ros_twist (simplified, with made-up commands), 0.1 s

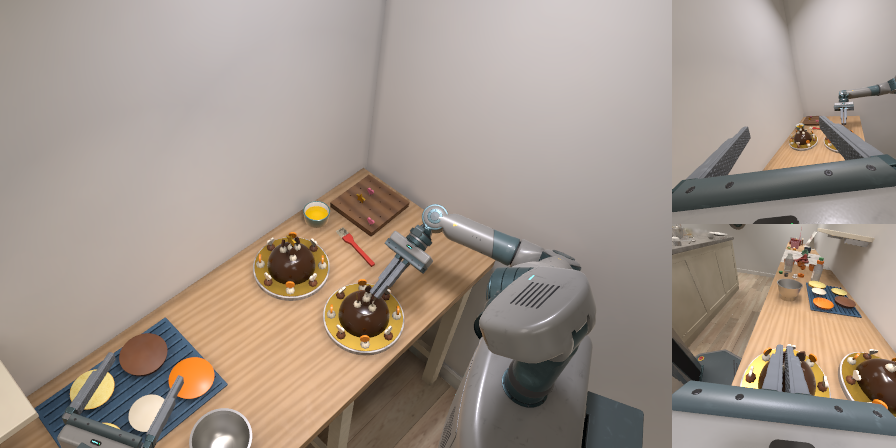R 385 -420 1038, 34 79 -52, 92 -39 0, 5. L 684 133 1337, 11 -99 -7, -99 -10 -8, 128. Base. Camera 207 482 2342, 21 -63 -75, -93 -37 5

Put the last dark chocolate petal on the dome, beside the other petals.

right_twist: {linear: {x: -0.002, y: -0.002, z: -0.012}, angular: {x: 0.00, y: 0.00, z: 0.00}}
right_gripper: {position: 0.007}
left_twist: {linear: {x: 0.000, y: 0.000, z: 0.000}, angular: {x: 0.00, y: 0.00, z: 0.00}}
left_gripper: {position: 0.128}
cmd_vel: {linear: {x: 0.000, y: 0.000}, angular: {z: 0.00}}
